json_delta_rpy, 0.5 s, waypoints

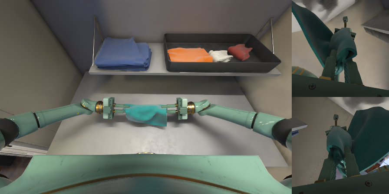R 372 -97 157, 1 99 -10, -70 -7 -71, 16. L 371 104 159, -1 -99 -11, 70 -8 70, 16. Base. Head 0 56. Camera 104 0 674, 56 0 -83, 0 -100 0

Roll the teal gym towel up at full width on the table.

{"right": {"position": {"x": 0.6, "y": -1.3, "z": -13.4}, "rotation": {"roll": -0.2, "pitch": 5.8, "yaw": -0.9}, "grip": 0.10}, "left": {"position": {"x": 0.6, "y": 0.6, "z": -12.7}, "rotation": {"roll": 0.5, "pitch": 6.3, "yaw": 0.9}, "grip": 0.09}, "head": {"pan": 0.1, "tilt": 0.0}}
